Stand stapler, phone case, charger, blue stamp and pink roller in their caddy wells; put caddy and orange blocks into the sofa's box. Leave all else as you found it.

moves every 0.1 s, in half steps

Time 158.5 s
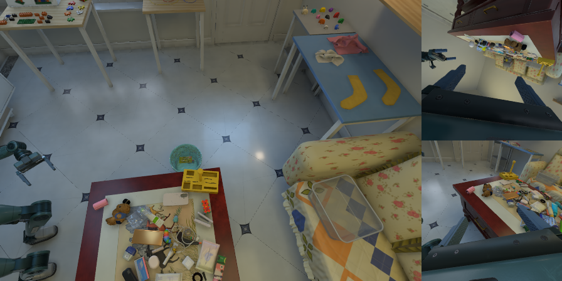C559 R317751228559538571580460455110e211744197 L286760349570527434567510574110e180751354

R500500500500500500490
R500504494491494494500 L506496500510504494500
R498508485478484482486 L516488502524512486500
R496512476466474472500 L524482502538520475500
R495514472459466467493 L530478504547526469500
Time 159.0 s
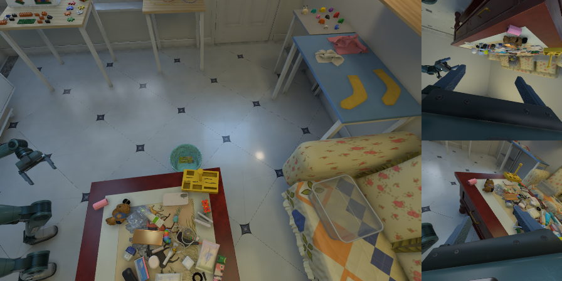C559 R316753224555542572577441476088e212743194 L290757349566532432574485566110e184752358

R496514468456462462500 L533474509554528467500
R497514466455460459494 L532472511557528465500
R495512464455456459500 L530472512557528465500
R496508462457454460494 L529472514557530465500
R496506462459454458500 L528472518557530465500
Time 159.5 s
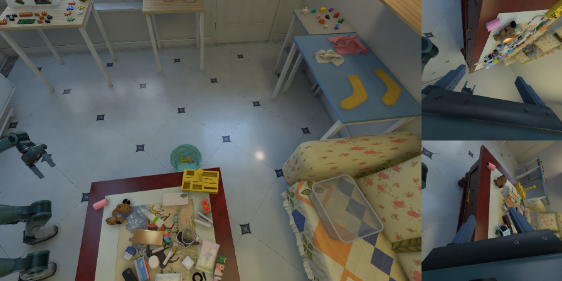C559 R315756214544553572547418532073e216739184 L299750353561547436573435521110e195749372

R496504462459454458495 L528470520556528467500
R496500462461452459500 L525468523556528467500
R498498462464450457494 L524468525558530470500
R498496460466448458500 L524466527558530470500e535474540
R496494460468448458495 L523464531558530470500e532472537
